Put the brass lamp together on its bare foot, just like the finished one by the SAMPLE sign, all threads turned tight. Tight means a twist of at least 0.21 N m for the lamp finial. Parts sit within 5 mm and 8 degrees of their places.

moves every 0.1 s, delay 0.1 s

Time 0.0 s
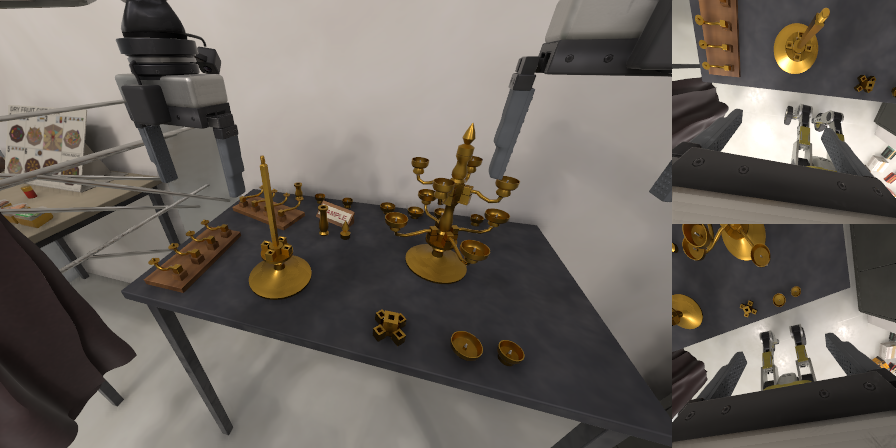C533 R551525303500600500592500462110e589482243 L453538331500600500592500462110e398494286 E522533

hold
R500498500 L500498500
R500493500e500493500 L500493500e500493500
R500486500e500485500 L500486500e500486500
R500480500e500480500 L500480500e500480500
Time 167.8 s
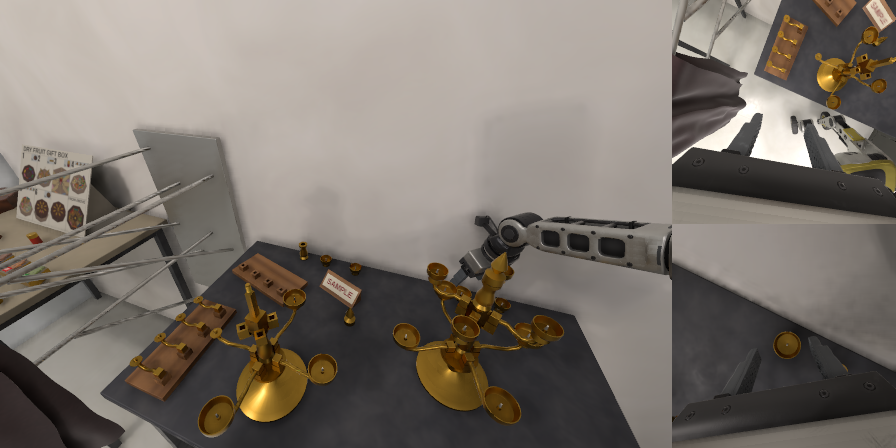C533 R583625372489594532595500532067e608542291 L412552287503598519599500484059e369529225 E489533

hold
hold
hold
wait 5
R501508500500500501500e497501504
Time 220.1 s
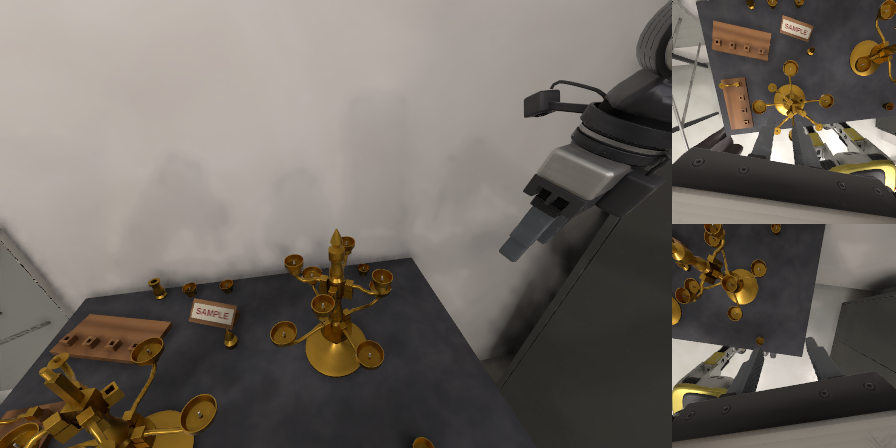C533 R558552315490598517586500551059e620524269 L411551286503598519599500485024e369532227 E489533

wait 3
E504500
E522500
E551500
E585500
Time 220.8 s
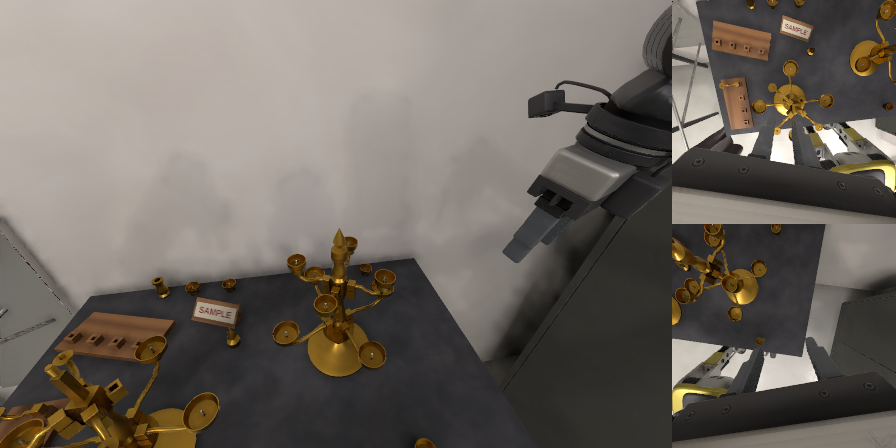C533 R562552312490598518588500547059e622524264 L414551291504598519598500480024e370532234 E492533

E614500
E630500
E631500
E617500
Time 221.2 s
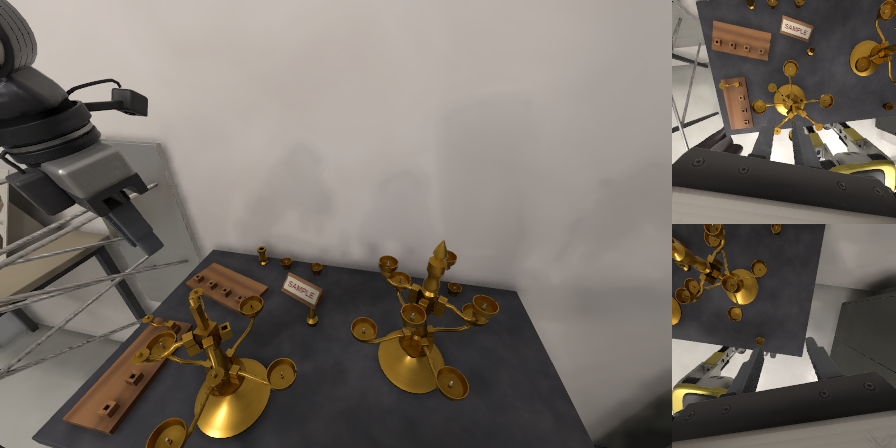C533 R593552273500598520600500501059e624524202 L453551323512598515577500437024e387532293 E519533

E590500
E555500
hold
hold
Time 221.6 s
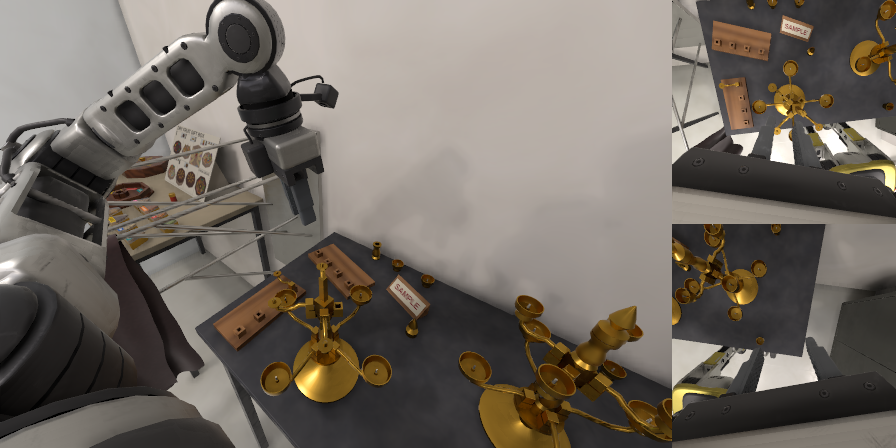C533 R603552237507598519594500465059e607524159 L489551333517598510550500413024e417532328 E540533

hold
hold
hold
hold
L497514509500505500509
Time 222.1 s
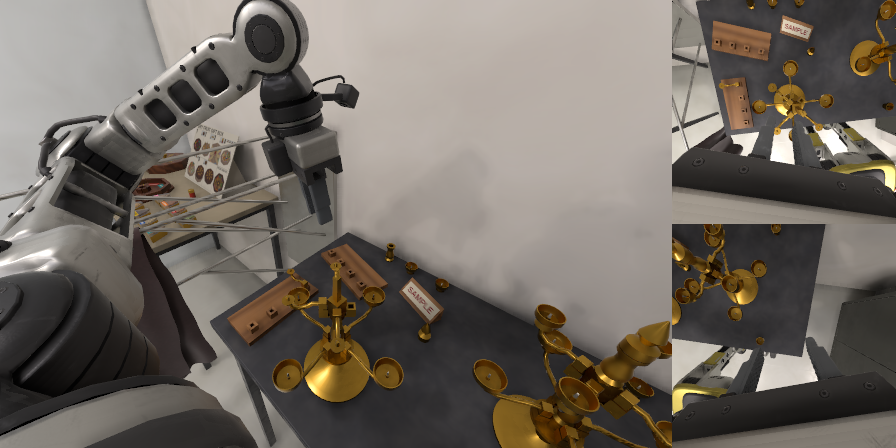C533 R603552233507598519593500462059e605524156 L493551333517598509547500412024e420532331 E542533

L493528519500510499500
L490536525501514499500
L490539526501518499500
L491540526501521498500
